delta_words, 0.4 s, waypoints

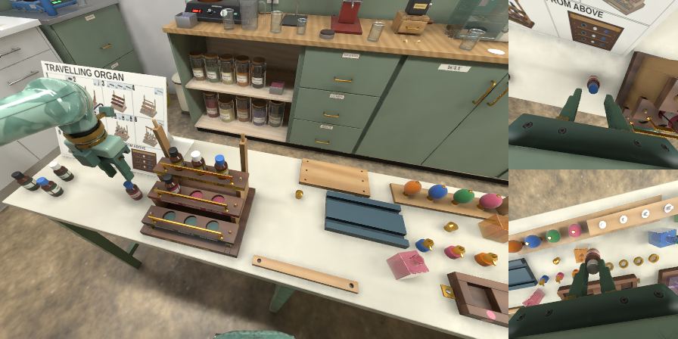R 666 348 223, 0 100 -1, 97 0 -23, 19. L -352 411 331, 0 100 0, 97 0 -23, 42. Base. Head 0 50. Camera 519, 0 77 64, 100 0 0

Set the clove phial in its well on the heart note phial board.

R left 34 up 23 away 31 tipaway 0 close 19 L down 3 tipaway 0 B500500500
